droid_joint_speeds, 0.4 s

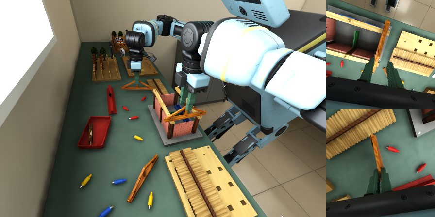R joints 132 47 -101 99 97 -86 66, 533 -251 884, -1 1 -100, 24 97 0, 5. L joints 142 33 -92 112 -71 92 -97, 438 114 984, 0 0 -100, -7 100 0, 30. Torso joints 341. Base. Camera 664 473 1281, -29 -73 -62, -94 32 7

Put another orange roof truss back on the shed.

[0.26, -0.21, 0.14, 0.39, 0.25, -0.14, 0.34, 1.00, -0.10, 0.10, -0.21, -0.47, -0.19, -0.07, 0.11, 0.72, -0.007, 0.000, 0.000, 0.000]
